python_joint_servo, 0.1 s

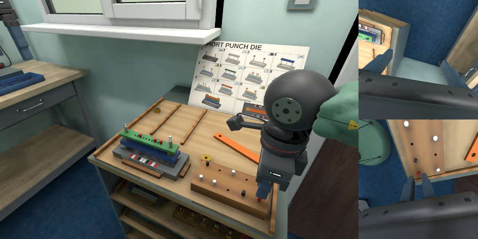R joints 125 57 -118 128 -74 80 -19, 588 -240 92, 0 0 -100, 100 -8 0, 17. L joints -8 128 26 114 130 -87 34, 589 403 325, 0 0 -100, 0 100 0, 110. Torso joints 473. Base. Camera 309 -171 431, 76 32 -56, 37 -93 -3
right.servo_j([2.186, 0.987, -2.061, 2.238, -1.290, 1.400, -0.340])
right.gripper.move(0.017)
left.servo_j([-0.141, 2.228, 0.449, 1.986, 2.263, -1.517, 0.598])
left.gripper.move(0.110)
torso.move(0.473)
base.move(0.000, 0.000, 0.000)

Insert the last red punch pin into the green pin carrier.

right.servo_j([2.177, 0.991, -2.065, 2.241, -1.303, 1.397, -0.340])
